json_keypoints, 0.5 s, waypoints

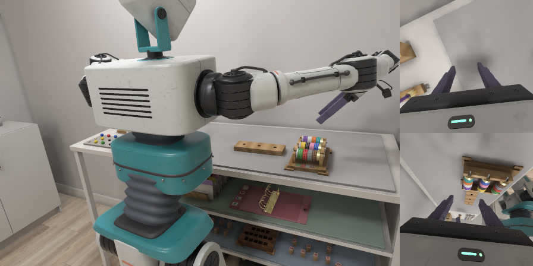R 544 -357 158, -5 68 -73, -100 -7 0, 80. L 539 244 98, 26 -5 -97, -18 -98 0, 68. Base. Camera -515 -503 476, 79 52 -33, 52 -85 -9
{"right": {"points": [549.5, -438.3, 246.1, 593.4, -353.4, 158.0, 494.1, -360.9, 157.7]}, "left": {"points": [508.0, 249.7, 213.4, 531.0, 200.3, 97.7, 546.6, 287.4, 97.5]}, "base": [0.0, 0.0, 0.000]}

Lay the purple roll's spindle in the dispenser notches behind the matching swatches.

{"done": true}
